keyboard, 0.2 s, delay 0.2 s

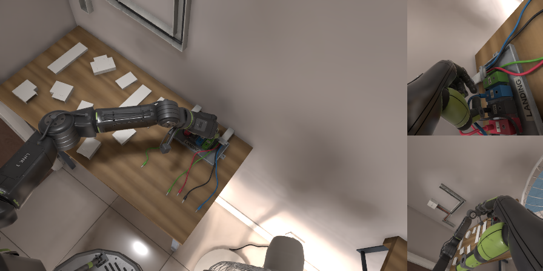R 36 659 -73, -68 1 73, 73 1 68, 96, tips 15 -12 123, 21 106 124, 4 106 125, -13 107 122, -28 104 102. L 122 986 471, 20 88 42, -94 6 32, 0, tips 18 -34 107, 19 -56 108, 7 -43 74, -10 -40 66, -21 -39 60. Base. Camera 1043, 10 90 41, 99 -11 0

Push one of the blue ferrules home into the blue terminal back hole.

L> f2 k2 j1 x1 thumb 1 3 -1 index 1 3 -2
